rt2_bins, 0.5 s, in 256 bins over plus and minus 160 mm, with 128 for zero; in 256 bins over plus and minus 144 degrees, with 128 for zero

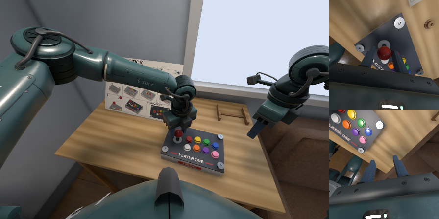R 355 -279 201, 1 0 -100, 64 -77 0, 45. L 407 -44 105, 0 0 -100, 49 -87 0, 44. Base. Camera 112 2 514, 72 2 -69, 3 -100 0

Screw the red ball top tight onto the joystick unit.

0 128 128 128 128 128 128 150 128 128 128 128 128 129 192 128 128 128
